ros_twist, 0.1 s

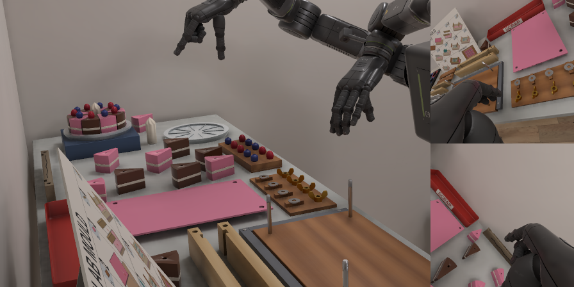R 639 -119 1161, 25 -5 -97, 91 35 22, 72, tips 15 -12 123, 16 105 124, 6 44 74, -10 40 66, -22 39 60. L 356 100 1014, 0 0 -100, -87 -50 0, 96, tips 15 12 123, 21 -106 124, 4 -106 125, -13 -107 122, -28 -104 102. Base. Camera 832 1245 1337, -15 -95 -28, -98 17 -7

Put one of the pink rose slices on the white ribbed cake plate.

right_twist: {linear: {x: -0.054, y: 0.032, z: -0.059}, angular: {x: 0.17, y: 0.50, z: -0.35}}
right_gripper: {position: 0.072}
right_thumb: {thumb_x: 0.000, thumb_y: 0.000, thumb_z: 0.000}
right_index: {index_x: 0.000, index_y: 0.000, index_z: 0.000}
right_middle: {middle_x: 0.000, middle_y: 0.000, middle_z: 0.000}
right_ring: {ring_x: 0.000, ring_y: 0.000, ring_z: 0.000}
right_little: {little_x: 0.000, little_y: 0.000, little_z: 0.000}
left_twist: {linear: {x: 0.000, y: 0.000, z: 0.000}, angular: {x: 0.00, y: 0.00, z: 0.00}}
left_gripper: {position: 0.096}
left_thumb: {thumb_x: 0.000, thumb_y: 0.000, thumb_z: 0.000}
left_index: {index_x: 0.000, index_y: 0.000, index_z: 0.000}
left_middle: {middle_x: 0.000, middle_y: 0.000, middle_z: 0.000}
left_ring: {ring_x: 0.000, ring_y: 0.000, ring_z: 0.000}
left_little: {little_x: 0.000, little_y: 0.000, little_z: 0.000}
cmd_vel: {linear: {x: 0.000, y: 0.000}, angular: {z: 0.00}}
